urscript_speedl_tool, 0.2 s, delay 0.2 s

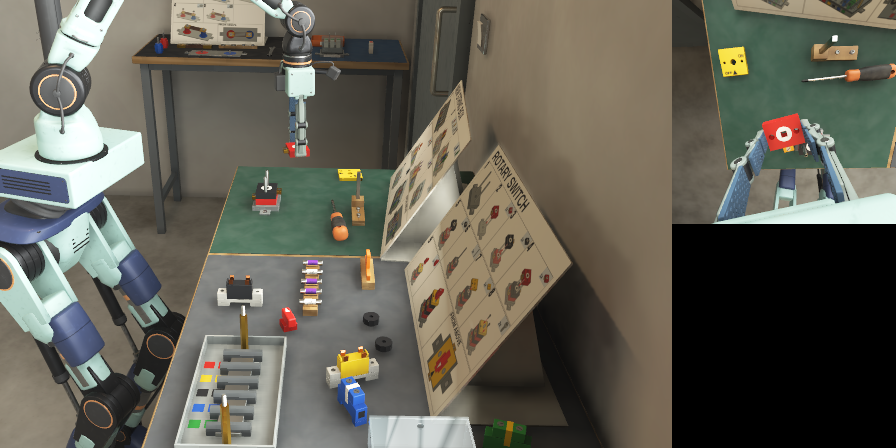R -76 551 1512, 0 100 0, 25 0 -97, 57. Base. Camera 681, 1 45 89, 100 -2 0

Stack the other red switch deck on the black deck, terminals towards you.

speedl(in_tool([-0.074, 0.090, 0.030, 0.01, -0.03, 0.35]), a=5)
rq_move(167)
set_base([0.000, 0.000, 0.00])
